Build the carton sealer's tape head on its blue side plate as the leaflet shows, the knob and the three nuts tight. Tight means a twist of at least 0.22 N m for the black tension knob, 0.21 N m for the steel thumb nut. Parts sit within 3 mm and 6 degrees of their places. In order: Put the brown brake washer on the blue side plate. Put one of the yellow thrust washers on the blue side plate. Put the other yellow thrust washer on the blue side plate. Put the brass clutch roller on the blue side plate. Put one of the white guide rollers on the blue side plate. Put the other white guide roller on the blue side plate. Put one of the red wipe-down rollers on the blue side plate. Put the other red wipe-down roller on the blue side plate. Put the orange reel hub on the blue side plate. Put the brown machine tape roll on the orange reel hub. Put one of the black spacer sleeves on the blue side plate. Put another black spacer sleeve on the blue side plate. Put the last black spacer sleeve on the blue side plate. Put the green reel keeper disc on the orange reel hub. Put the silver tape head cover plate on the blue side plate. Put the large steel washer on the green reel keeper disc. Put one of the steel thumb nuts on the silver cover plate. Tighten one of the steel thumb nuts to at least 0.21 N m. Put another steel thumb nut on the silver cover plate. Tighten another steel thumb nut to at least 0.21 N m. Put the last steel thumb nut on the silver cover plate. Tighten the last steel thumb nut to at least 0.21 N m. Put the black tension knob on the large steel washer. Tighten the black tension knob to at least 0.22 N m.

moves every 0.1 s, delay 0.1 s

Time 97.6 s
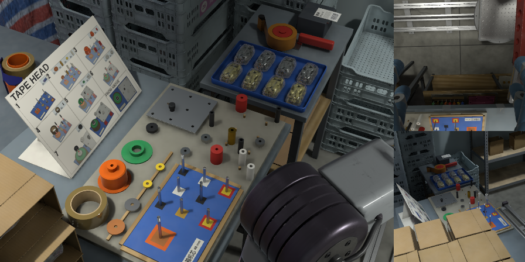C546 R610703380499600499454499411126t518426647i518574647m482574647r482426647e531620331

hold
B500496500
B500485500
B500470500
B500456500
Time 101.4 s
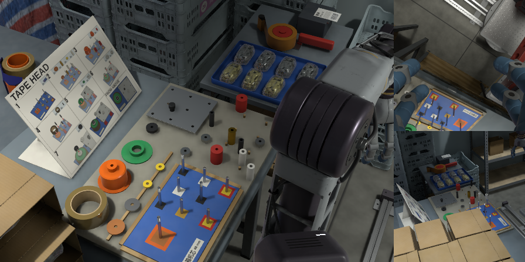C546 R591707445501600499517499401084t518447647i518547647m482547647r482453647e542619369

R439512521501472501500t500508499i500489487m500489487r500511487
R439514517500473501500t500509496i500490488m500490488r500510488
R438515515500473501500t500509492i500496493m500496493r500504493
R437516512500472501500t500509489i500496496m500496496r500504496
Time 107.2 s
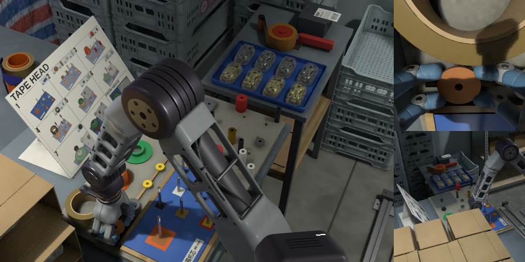C546 R448787438500600500545500589031t518475630i518523630m482523630r482477630e487643409

R500487500
R501476499
R504468499
R513457497
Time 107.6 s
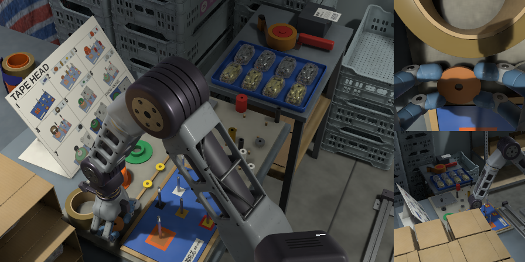C546 R448782438500600500545500589031t518475630i518523630m482523630r482477630e490640406

R523454495
R535458491
R543469489i500497500r500504499
R545480488i500497499m500497499r500504498
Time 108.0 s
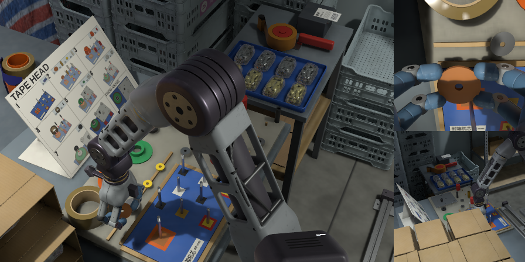C546 R457765436500600500545500589031t518475630i518523630m482523630r482477630e505630397

R541491490i500496499m500496499r500505498
R532500492
R524504494
R514506497i500498500m500499500r500503500
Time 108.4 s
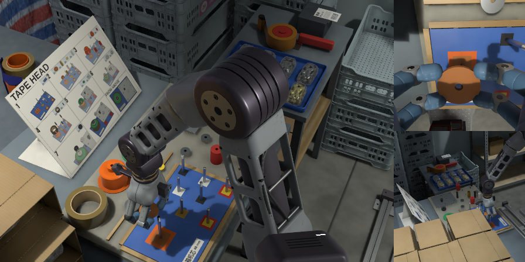C546 R474759431500600500545500589031t518475630i518523630m482522630r482477630e518624390

R507506499
Ri500498499r500503499
R501501500
R500500500m500498499
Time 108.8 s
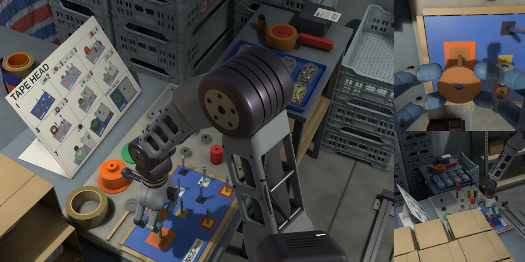C546 R478762430500600500545500589031t518475630i518523630m482523630r482477631e519624391

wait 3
R500501500
R501503500
R501505500
R501506500
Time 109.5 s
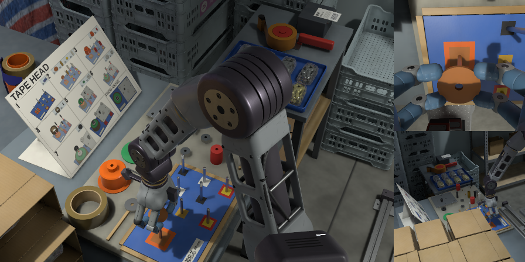C546 R478762430500600500545500589031t518475630i518523630m482523630r482477630e519624391

R500506500
R500506500
R500506500501500500500
R500507500
